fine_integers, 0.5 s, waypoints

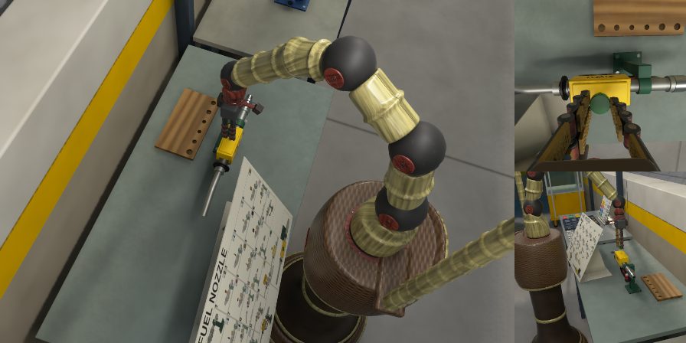R 531 -260 286, 0 0 -100, -7 -100 0, 30. Base. Camera 376 526 1556, 2 -46 -89, -97 -23 9
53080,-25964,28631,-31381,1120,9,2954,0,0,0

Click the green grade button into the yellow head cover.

53026,-25909,28416,-31347,1161,18,2055,4,0,-1
